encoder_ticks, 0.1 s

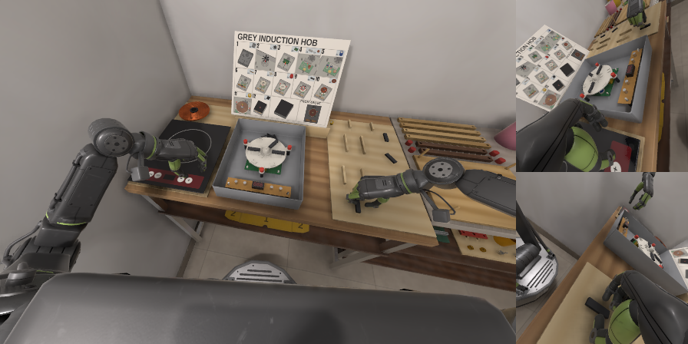R joints 79 82 -104 107 120 -49 -75, 352 -321 18, 1 0 -100, 17 99 0, 13, tips 17 27 107, 17 66 108, 7 43 74, -10 40 66, -21 39 59. L joints 18 47 -8 124 71 -85 -16, 399 222 108, 3 -1 -100, -59 81 -3, 37, tips 15 -21 124, 23 -73 125, 7 -72 125, -10 -40 66, -22 -39 60. Torso joints 442. Base. Head 3 55. Camera 94 3 550, 57 3 -82, 5 -100 0
2949,2984,860,3269,3410,1490,1197,13,17,27,107,17,66,108,7,43,74,-10,40,66,-21,39,59,2255,2585,1962,3463,2857,1077,1867,37,15,-21,124,23,-73,125,7,-72,125,-10,-40,66,-22,-39,60,442,0,0,2048,2080,2672

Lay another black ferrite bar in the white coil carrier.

2947,2981,860,3267,3410,1492,1197,14,17,27,107,17,67,108,7,43,75,-10,40,65,-21,39,59,2255,2585,1962,3463,2857,1077,1867,37,15,-21,124,23,-73,125,7,-72,125,-10,-40,66,-21,-39,60,442,0,0,2048,2080,2672
